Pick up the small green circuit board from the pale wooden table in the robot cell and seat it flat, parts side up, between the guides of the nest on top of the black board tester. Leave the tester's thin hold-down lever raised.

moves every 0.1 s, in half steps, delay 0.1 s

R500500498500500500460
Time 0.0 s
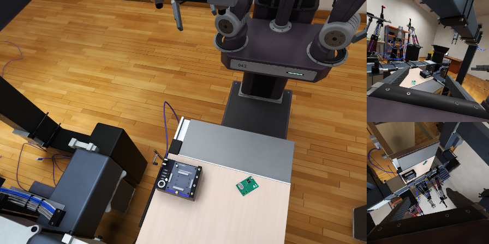C560 R496623415512529405592461500110e538581447 L607619363410507456456501590110e623580422

R500504492502494508460 L500500498
R501512479505486519460
R501522465507478533460
R500532452507468544469
R500536444507462550500
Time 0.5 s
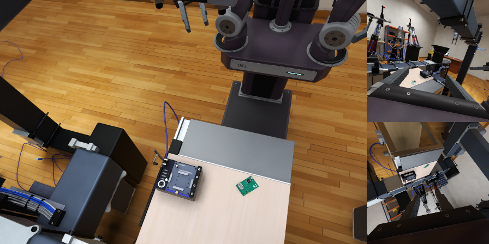C560 R497627408520536409597481514039e539581449 L607619363410507456456501590110e623580422

R502536442505460552500
R502536442504460555500
R499536440503460553500
R499534438501458551500
R501534438498458550500
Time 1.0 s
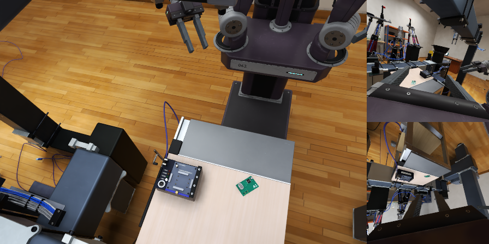C560 R497636392532552421584523549039e535580453 L607619363410507456456501590110e623580422

R500534436495456551500
R502536435494456549500
R501536434492456550500
R501534434492454548500
R503532433489454546500
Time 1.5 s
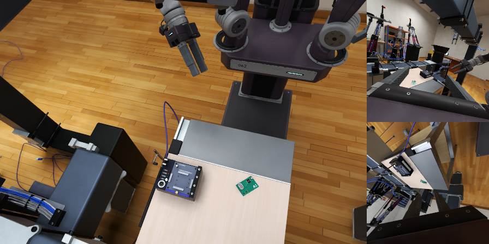C560 R498646376537564433541554574039e525580450 L607619363410507456456501590110e623580422

R503534431489454546500
R505534431489452546500
R507534430487452545500
R509534430484452543500
R511534429484450543500
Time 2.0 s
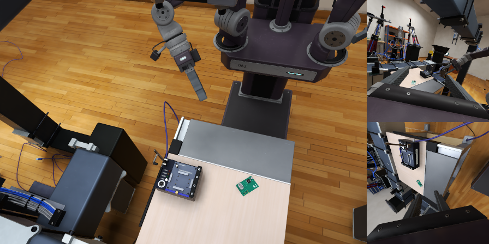C560 R499655358537573442483566573039e516583439 L606619363410507456456501590110e623580422

R513534429484450541500
R515534428484450541500
R515534428481450540500
R518534427481450540500
R521534429481450540500
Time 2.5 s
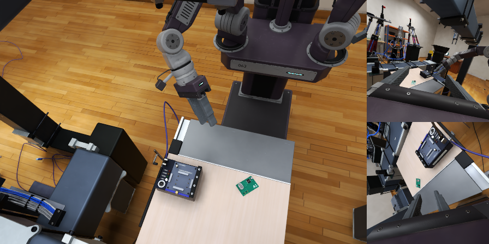C560 R503664339534579448432559544039e512588424 L606619363410507456456501590110e623580422

R523534430479448538500
R528534431478448537500
R530534430478448537500
R532534432476448537500
R536536433476448537500
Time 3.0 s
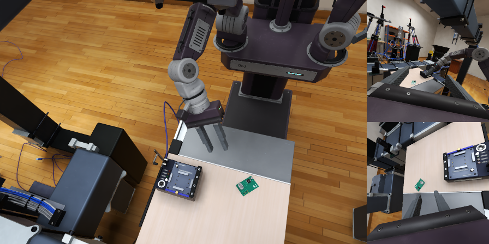C560 R510673321531581450406534496039e512596410 L607619363410507456456501590110e623580422

R541536436476450537500
R546536439474450536500
R542532448477456531500
R535526460483466523500
R523516476489480513500
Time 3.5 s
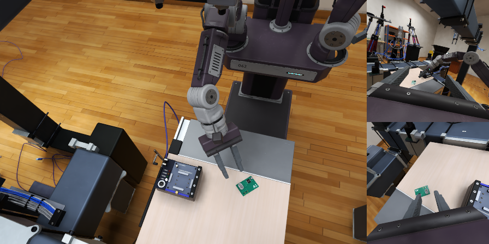C560 R521682306529580448411503455039e516605400 L607619363410507456456501590110e623580422

hold
hold
hold
hold
hold
hold
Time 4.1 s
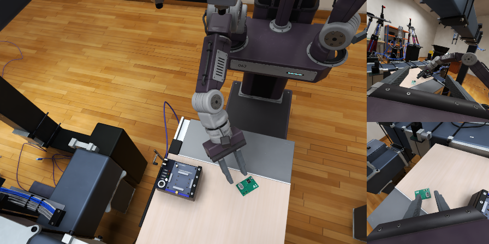C560 R522683305529579447412500452039e516606399 L607619363410507456456501590110e623580422

hold
R499496502
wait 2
R500500500500498500500
R508508492502498501500
R514518484505500503500
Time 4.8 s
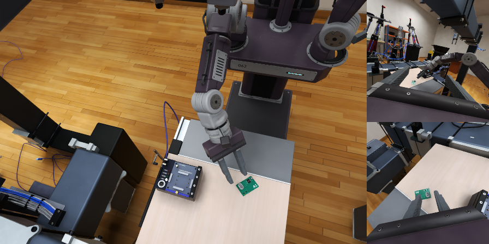C560 R522683304529580448413500451039e516607398 L607619363410507456456501590110e623580422

R518530481507500504500
R514536482507500504500
R511534487505500505500
R506528492503500503500
R503520497
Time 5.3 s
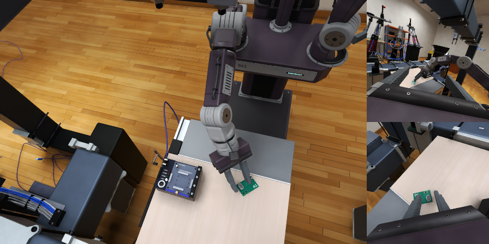C560 R526692300527584453413500451039e518615392 L607619363410507456456501590110e623580422

R501514498
hold
hold
R500498502
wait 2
R499498502500500500469
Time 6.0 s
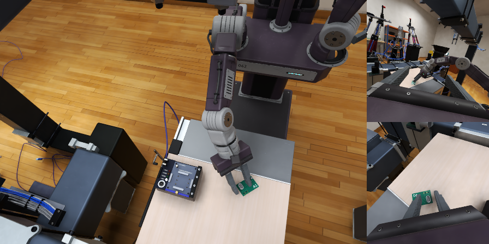C560 R526694299527584452413500451039e519616391 L607619363410507456456501590110e623580422

hold
hold
hold
R496494501500498500500
R490488501500494500496
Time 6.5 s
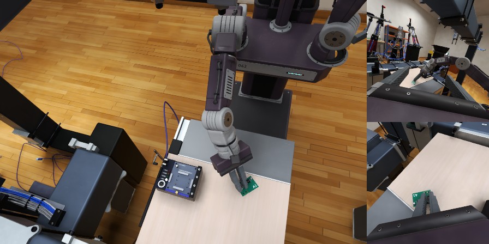C560 R526694299527584453413500451011e518616391 L607619363410507456456501590110e623580422

R477486500500490500504
R465488501500486500500
R456494499500482498500
R454502497500480498500
R460510498500484500500
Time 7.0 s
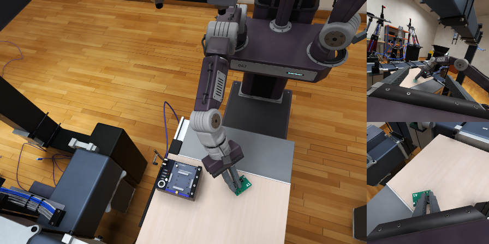C560 R518692299532584456419500441011e511624389 L607619363410507456456501590110e623580422

R471512499498490500500
R484510500498494500500
hold
hold
hold
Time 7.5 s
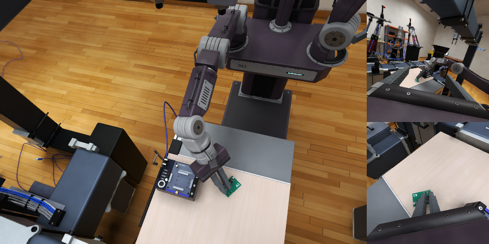C560 R513694299535584458424500435011e508630387 L607619363410507456456501590110e623580422

R499500502500500500528
hold
hold
R500498500
hold
hold
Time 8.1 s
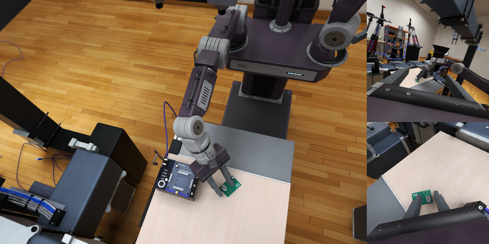C560 R513694299535584459424500435039e508630387 L606619363410507456456501590110e623580422

R500496500500508500500
R500492500500520502500
R498488500502538501500
R496488501505554503500 L501498504
R496492499505566503500
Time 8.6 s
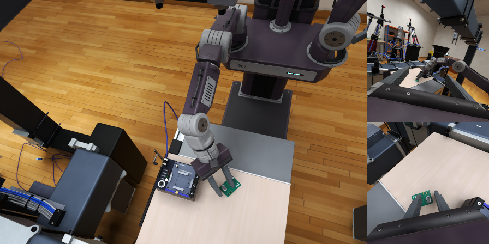C560 R512693298526585454413500451039e513620390 L606619363410507456456501590110e623580422

R496494499503572503500
R494494501502576501500
R494496501500578500500
R494498501498578500500
R494500501497578503500
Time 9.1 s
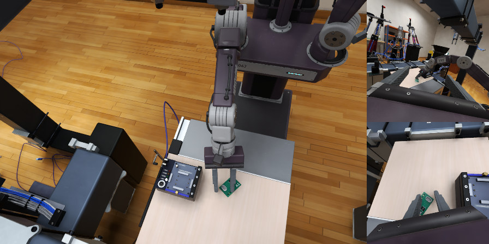C560 R511692298493586449401501515039e524613392 L607619363410507456456501590110e623580422

R492500502495578503500
R493502504493574506500
R495504503495562505500
R495508505495548505500
R495508505497532505500
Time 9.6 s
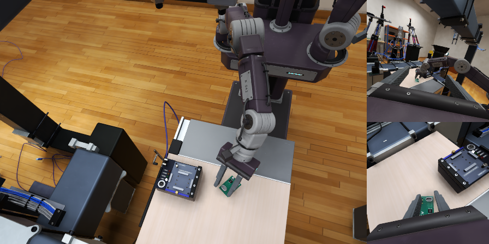C560 R510693298462584460428500569039e533622387 L607619363410507456456501590110e622580422

R497502505499516502500
hold
hold
hold
R498498500500500500475
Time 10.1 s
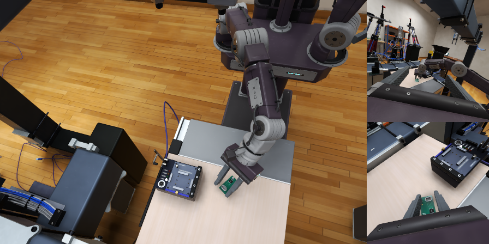C560 R510694299457583464436500576039e535625386 L607619363410507456456501590110e623580422

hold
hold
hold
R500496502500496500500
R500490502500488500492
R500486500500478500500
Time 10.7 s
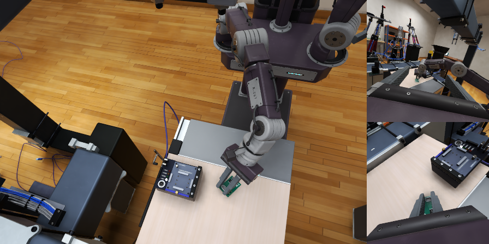C560 R510694299457583463434500575019e534623387 L607619363410507456456501590110e623580422

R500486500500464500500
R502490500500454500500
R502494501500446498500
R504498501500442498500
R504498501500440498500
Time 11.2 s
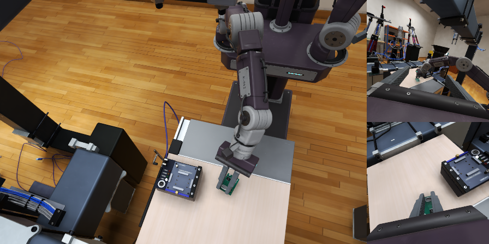C560 R511692298474582450411500545020e528612393 L607619363410507456456501590110e623580422

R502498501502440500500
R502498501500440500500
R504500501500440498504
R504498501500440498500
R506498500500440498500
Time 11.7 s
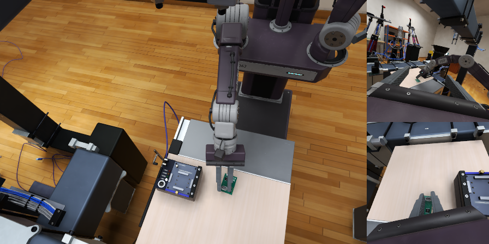C560 R512692298503583444400500494020e519611394 L607619363410507456456501590110e623580422

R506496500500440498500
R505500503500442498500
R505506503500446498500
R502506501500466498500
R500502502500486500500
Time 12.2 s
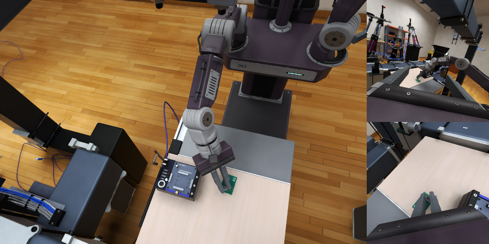C560 R513693298530583452415500448014e510622390 L607619363410507456456501590110e623580422

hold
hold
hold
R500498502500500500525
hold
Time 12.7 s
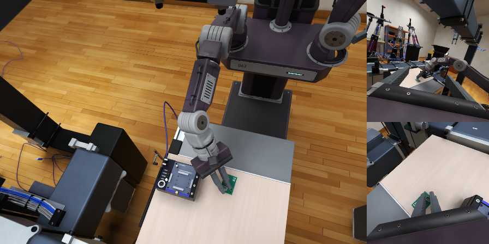C560 R513693298531583453416500445014e510622390 L607619363410507456456501590110e623580422

hold
hold
R498498500500502500500
R498494500500512500500
R498490500500524500500
R499486502498532500500
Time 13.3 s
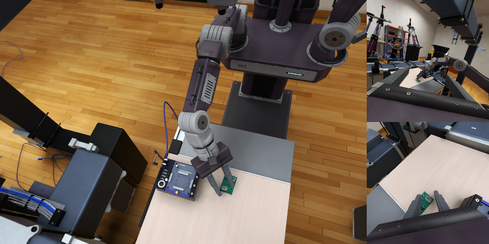C560 R513692298528583452413500450039e512619391 L606619363410507456456501590110e623580422

R499486502498536500500
R499488502500538500500
R496492501500538500500
R496494501500536500500
R497496503500536502500
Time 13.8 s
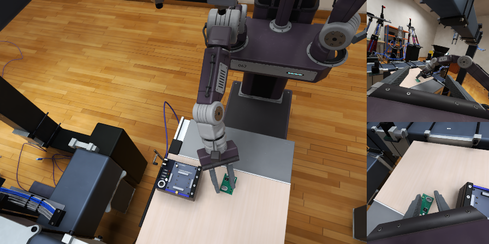C560 R512690298511582444402500481039e517611395 L607619363410507456456501590110e623580422

R499498502500538502500
R499500502500538500500
R499500502500538500500
R499502502500538500500
R497504503500538500500
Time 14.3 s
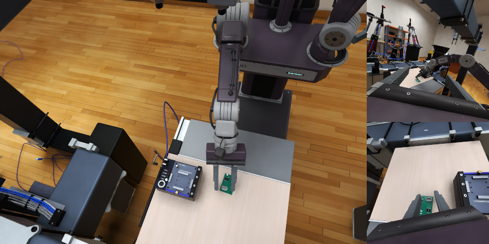C560 R512690298492583444401500513039e524609395 L607619363410507456456501590110e623580422

R496506501500536500500
R496510501500528500500
R496514501498520500500
R498512500
R498510500
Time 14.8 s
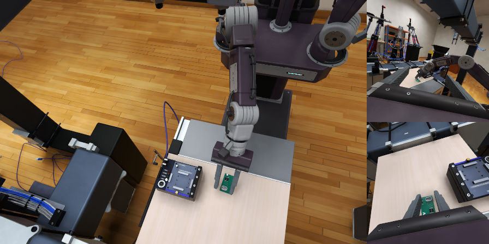C560 R511693298479582447407500537039e528612393 L607619363410507456456501590110e623580422

R498506500
hold
hold
R500498502500500500475
hold
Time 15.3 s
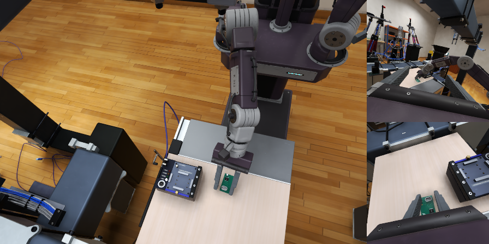C560 R511694298479582447407500538039e527612392 L607619363410507456456501590110e623580422

hold
hold
hold
R499494502500496500492
R500488500500490500500
R500484500500478500500
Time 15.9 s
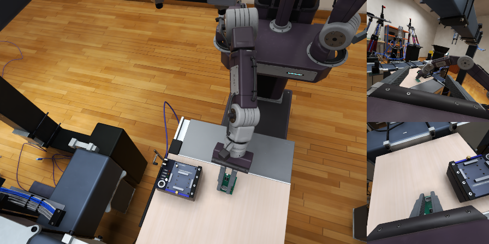C560 R511693298480582447406500535019e527612393 L607619363410507456456501590110e623580422

R502488501500464500500
R503492503500454498500
R502496501500448498500
R502498501500444498500
R504498501500444500500
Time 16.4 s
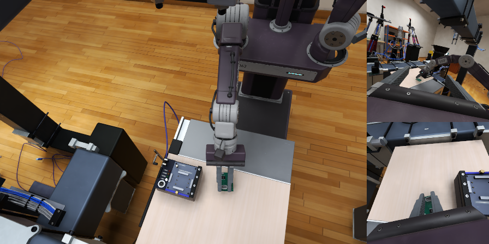C560 R512692298502583444400500495019e520611394 L607619363410507456456501590110e623580422

R504498501500442500500
R505498503500442498500
R505500503500444498500
R505506503498450499500
R503510503498460499500
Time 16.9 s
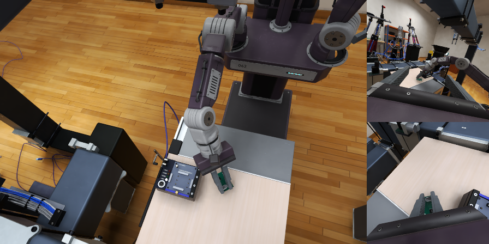C560 R513692298529582451414500449019e511620391 L607619363410507456456501590110e623580422

R500512502500474500500
R500510502500486500500
R500504502500494500500
hold
hold
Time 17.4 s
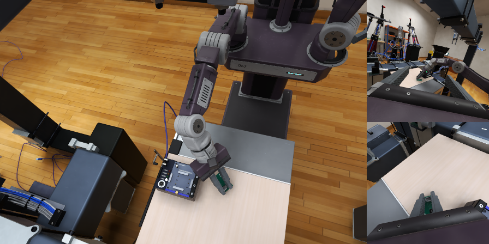C560 R513694298535582456422500438019e508627388 L607619363410507456456501590110e623580422

R500500502500500500520
hold
hold
hold
hold
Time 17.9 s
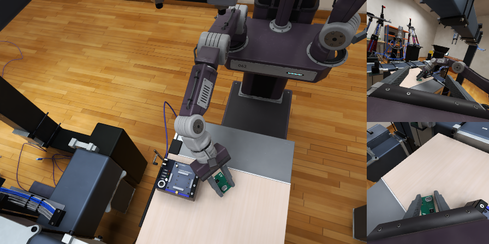C560 R513694298535582456422500438039e509627388 L607619363410507456456501590110e623580422

R498494500502510501500
R498490500503524503500
R498488500505540505500
R498490500509554504500
R496492499511566503500
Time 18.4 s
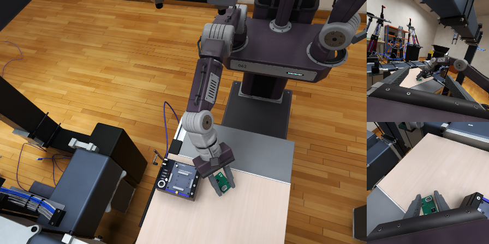C560 R513693298521585452408501460039e514619391 L607619363410507456456501590110e623580422

R494494500511574503500
R494494501507578502500
R494496501502578501500
R494498501499578502500
R493498504497578503500
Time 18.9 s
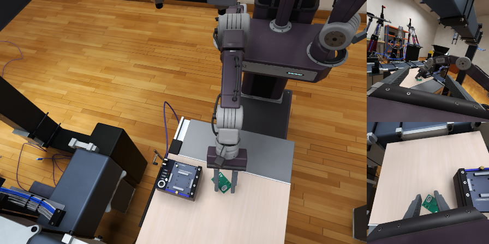C560 R511692298488588453404501527039e525615391 L607619363410507456456501590110e623580422

R493500504493576506500
R493502506492572508500
R495504505490562509500
R497506505492548508500
R497506505495530505500
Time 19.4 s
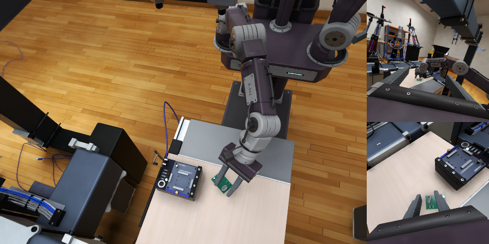C560 R510693299459583463434500575039e534624386 L607619363410507456456501590110e622580422

R497504505499514502500
hold
R499498502
hold
R500498502500500500469
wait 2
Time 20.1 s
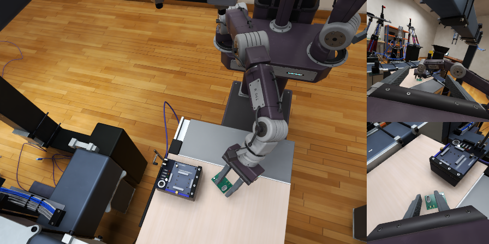C560 R510694299455583466439500579039e535627385 L607619363410507456456501590110e623580422

hold
hold
hold
R499494502498500500496
R498478500500498500504
R496456501500496500500
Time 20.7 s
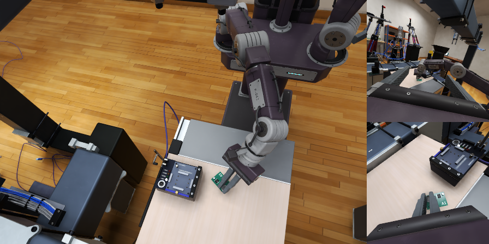C560 R510693299455582465438500579011e535626386 L607619363410507456456501590110e623580422

R488432501499488502500
R476418502497480505500
R457420501497472505500
R440436499498466507500
R423464499498462509500
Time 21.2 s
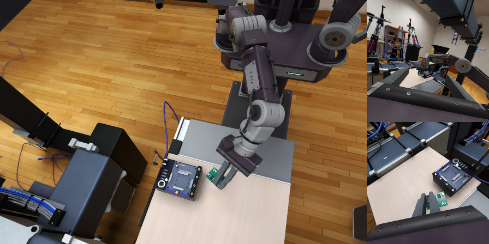C560 R504676299459580457426499567011e529612392 L607619363410507456456501590110e623580422

R415486499498460509500
R413502498496460507500
R419510498496460507500
R438514501496466507500
R463512501498476507500
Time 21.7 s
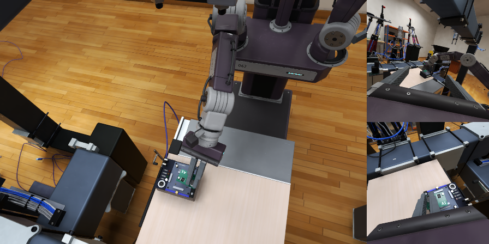C560 R483675298472577443408494538011e516607398 L607619363410507456456501590110e623580422

R484504502499488504500
R494500501
hold
hold
R503506503498500500500
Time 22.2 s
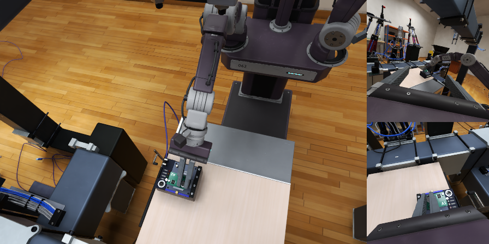C560 R480676298474576440405492530011e514607398 L607619363410507456456501590110e623580422

R507514504
R507514504
R505510503
R503506505
R503502505
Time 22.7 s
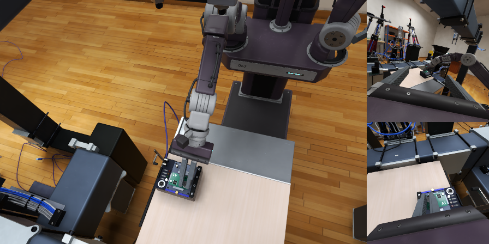C560 R481679298474575439405492530011e515607398 L607619363410507456456501590110e623580422

R505498505
R503498503502500500500
R499502502505500495500
R498506500508500490500
R498508500511500485500
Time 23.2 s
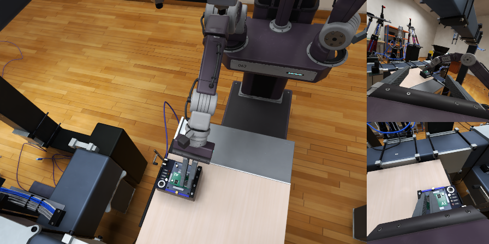C560 R481680299476577441405494530011e514608397 L607619363410507456456501590110e623580422

R498506499511500485500
R498502500508500490500
hold
hold
hold
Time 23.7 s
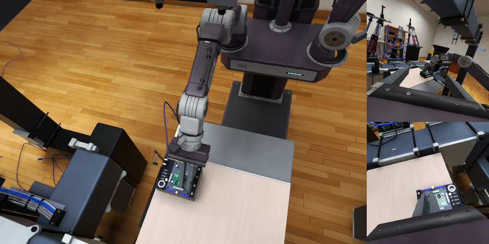C560 R481681299483583446405500530011e512613395 L607619363410507456456501590110e623580422

R500498502500500500510
R500498500500500500505
hold
hold
R501492504
R501480506
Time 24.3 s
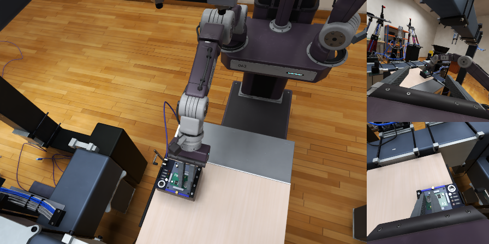C560 R481681298483583446405500530016e512613395 L607619363410507456456501590110e623580422

R503460514
R506440523
R509426537
R514422548
R515430550
